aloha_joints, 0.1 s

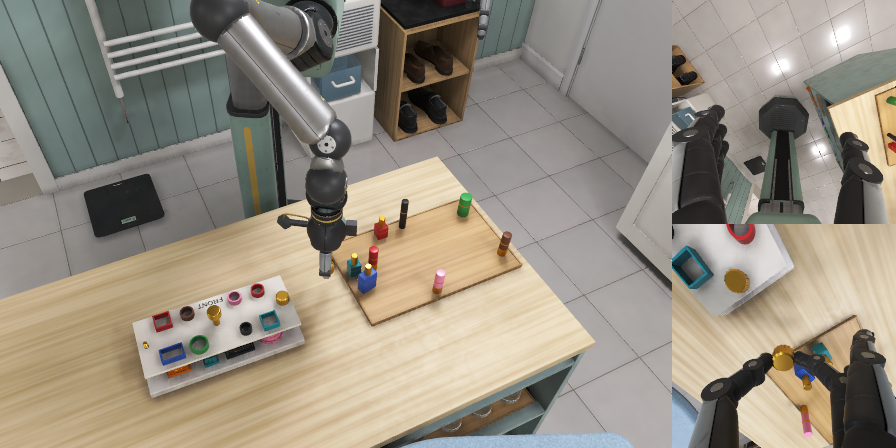R joints 29 137 -68 113 -48 26 -5, 168 -657 130, 0 0 -100, -2 100 0, 21, tips 0 -21 145, 23 85 143, 0 18 146, -23 79 145. L joints 143 10 -118 97 -67 50 -96, 484 29 315, 0 0 -100, 0 -100 0, 126, tips 0 76 145, 23 -74 147, 0 -74 147, -23 -74 147. Torso joints 724. Base. Camera 256 -1425 1122, -6 66 -75, 100 10 0
[2.497, 0.175, -2.066, 1.688, -1.167, 0.868, -1.682, 1.00, 0.000, 0.076, 0.145, 0.023, -0.074, 0.147, 0.000, -0.074, 0.147, -0.023, -0.074, 0.147, 0.499, 2.390, -1.186, 1.980, -0.836, 0.451, -0.095, 0.16, 0.000, -0.021, 0.145, 0.023, 0.085, 0.143, 0.000, 0.018, 0.146, -0.023, 0.079, 0.145, 0.724, 0.000, 0.000, 0.000]

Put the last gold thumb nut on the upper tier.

[2.497, 0.175, -2.067, 1.688, -1.167, 0.867, -1.682, 1.00, 0.000, 0.076, 0.145, 0.023, -0.074, 0.147, 0.000, -0.074, 0.147, -0.023, -0.074, 0.147, 0.512, 2.438, -1.307, 1.920, -0.784, 0.501, -0.290, 0.05, 0.000, -0.012, 0.142, 0.023, 0.090, 0.140, 0.000, 0.005, 0.142, -0.023, 0.079, 0.145, 0.724, 0.000, 0.000, 0.000]
